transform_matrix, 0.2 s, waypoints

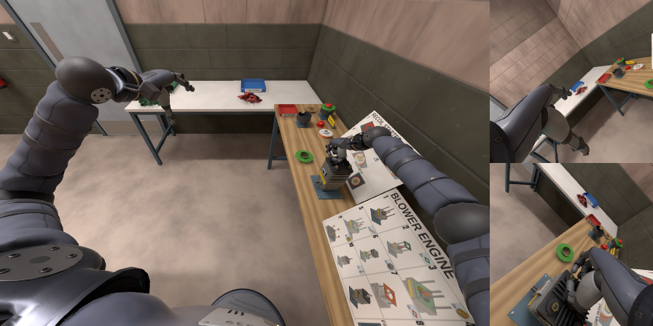R 744 -212 1030, 0 0 -100, 87 49 0, 6, tips 17 31 106, 18 62 108, 7 44 74, -10 40 66, -22 39 60. L 518 330 1326, 47 -4 -88, -88 8 -47, 96, tips 15 13 123, 24 -106 124, 6 -106 126, -10 -40 66, -22 -39 60. Base. Camera 127 22 1555, 66 19 -72, 27 -96 0
right matrix: -0.487 0.873 -0.001 0.744 0.873 0.487 0.001 -0.212 0.002 0.000 -1.000 1.030; gripper: 0.006; thumb: 0.017 0.031 0.106; index: 0.018 0.062 0.108; middle: 0.007 0.044 0.074; ring: -0.010 0.040 0.066; little: -0.022 0.039 0.060
left matrix: -0.090 -0.881 0.465 0.518 -0.996 0.078 -0.045 0.330 0.003 -0.468 -0.884 1.326; gripper: 0.096; thumb: 0.015 0.013 0.123; index: 0.024 -0.106 0.124; middle: 0.006 -0.106 0.126; ring: -0.010 -0.040 0.066; little: -0.022 -0.039 0.060
base: 0.000 0.000 0.000

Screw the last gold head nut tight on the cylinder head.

right matrix: -0.486 0.874 -0.001 0.744 0.874 0.486 0.001 -0.212 0.001 -0.001 -1.000 1.030; gripper: 0.000; thumb: 0.017 0.036 0.106; index: 0.019 0.057 0.108; middle: 0.007 0.044 0.075
left ring: -0.010 -0.040 0.065; little: -0.021 -0.039 0.059
